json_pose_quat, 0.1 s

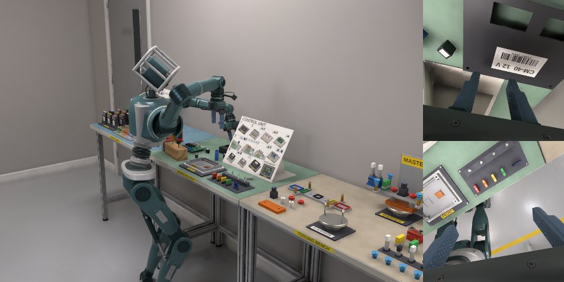R 301 -287 329, 0 0 -100, 0 -100 0, 110. L 571 154 89, 10 -36 -93, 95 31 -1, 40. Base. Camera -420 -2356 880, 30 91 -28, 95 -32 0
{"right": {"position": [0.301, -0.287, 0.329], "rotation": [0.000, 1.000, 0.000, 0.000], "gripper": 0.110}, "left": {"position": [0.571, 0.154, 0.089], "rotation": [0.149, 0.576, 0.796, -0.116], "gripper": 0.040}, "base": [0.000, 0.000, 0.000]}

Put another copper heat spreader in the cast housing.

{"right": {"position": [0.301, -0.288, 0.329]}, "left": {"position": [0.630, 0.122, 0.079], "rotation": [0.177, 0.510, 0.834, -0.111]}}
